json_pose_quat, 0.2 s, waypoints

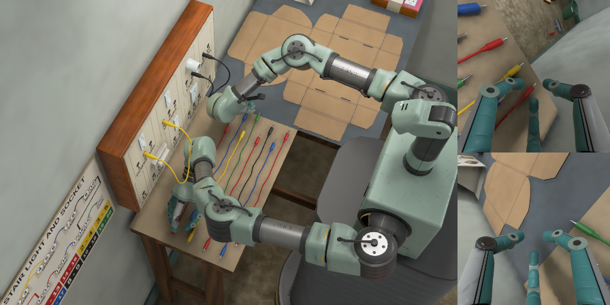R 573 -278 52, 0 -72 -69, 0 69 -72, 36, tips 0 -26 146, 22 13 147, -23 13 147. L 569 218 43, -1 72 -70, -1 70 72, 35, tips 0 26 147, 22 -13 147, -22 -13 147. Base. Camera 155 766 1660, 20 -45 -87, -91 -41 0
{"right": {"position": [0.573, -0.278, 0.052], "rotation": [0.000, -0.003, 0.919, -0.393], "gripper": 0.036, "thumb": [0.000, -0.026, 0.146], "index": [0.022, 0.013, 0.147], "middle": [-0.023, 0.013, 0.147]}, "left": {"position": [0.569, 0.218, 0.043], "rotation": [0.004, 0.005, -0.921, -0.389], "gripper": 0.035, "thumb": [0.000, 0.026, 0.147], "index": [0.022, -0.013, 0.147], "middle": [-0.022, -0.013, 0.147]}, "base": [0.000, 0.000, 0.000]}

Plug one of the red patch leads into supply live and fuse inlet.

{"right": {"position": [0.573, -0.277, 0.052], "thumb": [0.000, -0.027, 0.147], "index": [0.023, 0.013, 0.147], "middle": [-0.024, 0.014, 0.147]}, "left": {"position": [0.572, 0.219, 0.040], "gripper": 0.026, "thumb": [0.000, 0.021, 0.147], "index": [0.018, -0.011, 0.147], "middle": [-0.017, -0.010, 0.147]}}
